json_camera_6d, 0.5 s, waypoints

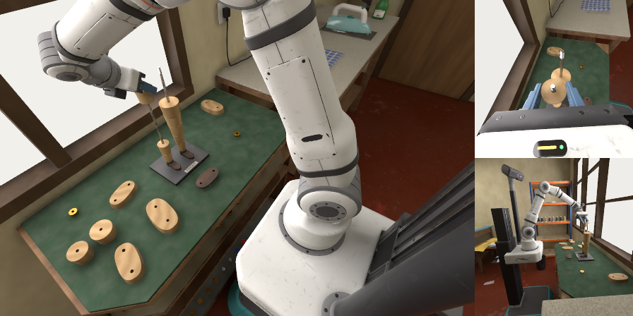R -257 -191 632, 24 -4 97, 95 22 -23, 47. Base. Camera 1443, -2 -66 -75
{"arm": {"position": [-0.257, -0.191, 0.632], "rotation": [0.204, -0.975, -0.089, 0.949, 0.220, -0.226], "gripper": 0.047}, "base": [0.000, 0.000, 0.000]}

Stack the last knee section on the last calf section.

{"arm": {"position": [-0.255, -0.111, 0.722], "rotation": [0.205, -0.975, -0.087, 0.949, 0.220, -0.225], "gripper": 0.039}, "base": [0.000, 0.000, 0.000]}
